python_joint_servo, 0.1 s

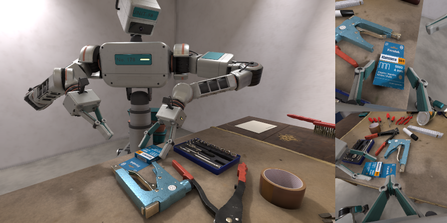R joints 59 24 -57 102 -136 74 -26, 591 46 96, 27 70 -67, 93 -36 0, 0. L joints 77 61 -98 129 48 -53 -112, 544 187 25, 58 -40 -71, -57 -82 0, 95. Torso joints 257. Camera 1098 307 306, -96 -11 -24, -12 99 0
right.servo_j([1.022, 0.416, -1.003, 1.787, -2.371, 1.285, -0.449])
right.gripper.move(0.000)
left.servo_j([1.350, 1.064, -1.707, 2.256, 0.833, -0.926, -1.950])
left.gripper.move(0.095)
torso.move(0.257)

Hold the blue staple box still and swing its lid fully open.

left.servo_j([1.396, 1.097, -1.693, 2.304, 0.909, -0.958, -1.939])
left.gripper.move(0.055)
